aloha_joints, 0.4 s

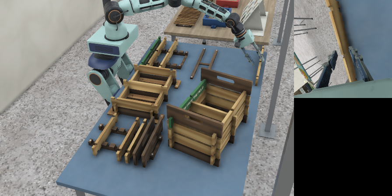R joints -32 79 -52 50 61 36 77, 843 143 869, 57 -2 -82, -82 -2 -57, 44. Torso joints 373. Base. Camera 912 -1645 1944, -32 73 -61, 93 35 -7
[-0.557, 1.372, -0.903, 0.876, 1.068, 0.624, 1.352, 0.32, 0.373, 0.000, 0.000, 0.000]

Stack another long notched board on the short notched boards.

[-0.508, 1.447, -0.916, 0.748, 1.052, 0.638, 1.418, 0.32, 0.373, 0.000, 0.000, 0.000]
